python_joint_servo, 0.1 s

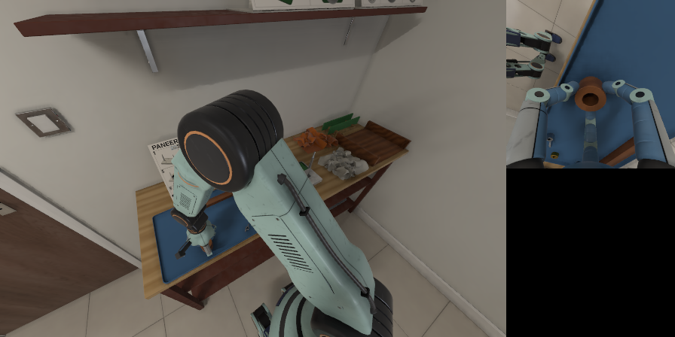R joints -28 30 120 -8 24 35, 353 201 33, 0 0 -100, 100 0 0, 40, tips 0 -28 147, 24 14 146, -24 14 147. Torso joints 280. Base. Camera 42 169 712, 61 -35 -71, -50 -86 0
arm.servo_j([-0.487, 0.518, 2.088, -0.138, 0.422, 0.609])
arm.gripper.move(0.040)
arm.move_thumb(0.000, -0.028, 0.147)
arm.move_index(0.024, 0.014, 0.146)
arm.move_middle(-0.024, 0.014, 0.147)
torso.move(0.280)
base.move(0.000, 0.000, 0.000)

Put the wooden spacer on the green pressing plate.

arm.servo_j([-0.487, 0.513, 2.089, -0.137, 0.426, 0.608])
arm.gripper.move(0.025)
arm.move_thumb(0.000, -0.017, 0.143)
arm.move_index(0.011, 0.007, 0.140)
arm.move_middle(-0.009, 0.005, 0.140)
